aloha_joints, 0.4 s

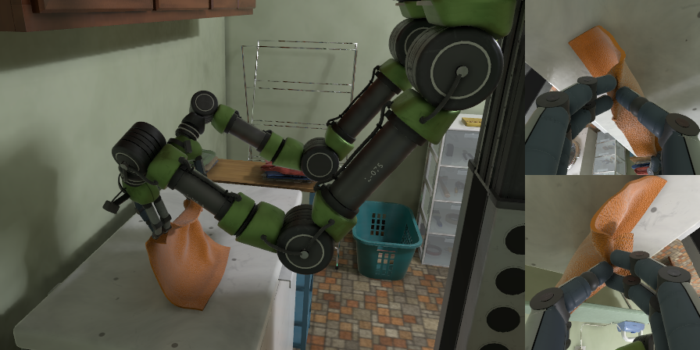R joints -6 29 89 39 -90 169, 611 -44 1036, -27 36 -89, -80 -61 0, 0, tips 0 -8 145, 12 6 146, -12 -1 144. L joints 3 27 96 34 -94 161, 617 157 1036, -16 -24 -96, 84 -55 0, 0, tips 0 12 145, 12 -5 146, -12 -6 147. Torso joints 672. Base. Camera 225 953 1496, 18 -92 -36, -98 -20 2
[0.055, 0.468, 1.678, 0.594, -1.647, 2.815, 0.00, 0.000, 0.012, 0.145, 0.012, -0.005, 0.146, -0.012, -0.006, 0.147, -0.098, 0.511, 1.559, 0.688, -1.574, 2.943, 0.00, 0.000, -0.008, 0.145, 0.012, 0.006, 0.146, -0.012, -0.001, 0.144, 0.672, 0.000, 0.000, 0.000]

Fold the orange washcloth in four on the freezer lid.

[0.072, 0.494, 1.657, 0.636, -1.668, 2.852, 0.00, 0.000, -0.004, 0.138, 0.012, 0.007, 0.140, -0.012, 0.009, 0.140, -0.071, 0.535, 1.523, 0.757, -1.583, 2.988, 0.00, 0.000, 0.006, 0.138, 0.012, -0.007, 0.141, -0.012, -0.008, 0.140, 0.672, 0.000, 0.000, 0.000]
